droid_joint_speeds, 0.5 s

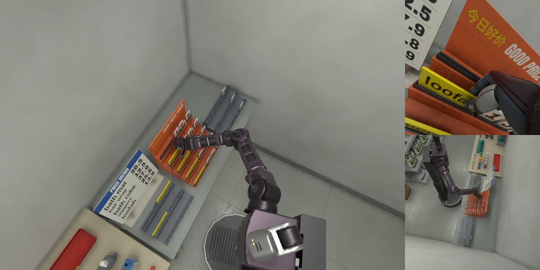R joints 36 61 -59 78 37 -40 60, 521 -416 214, 4 4 -100, 91 -42 2, 2, tips 12 30 105, 21 43 106, 5 46 105, -8 36 47, -18 35 43. Torso joints 874. Base. Camera 240 72 1483, 11 -43 -90, -97 -24 -1

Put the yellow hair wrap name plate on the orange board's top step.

[0.05, 0.09, 0.04, 0.23, 0.02, -0.19, 0.04, 0.67, 0.000, -0.020, 0.000, -0.002, 0.025, -0.001, 0.000, 0.024, 0.000, 0.000, -0.005, 0.010, -0.001, -0.002, 0.006, 0.000, 0.000, 0.000, 0.000]
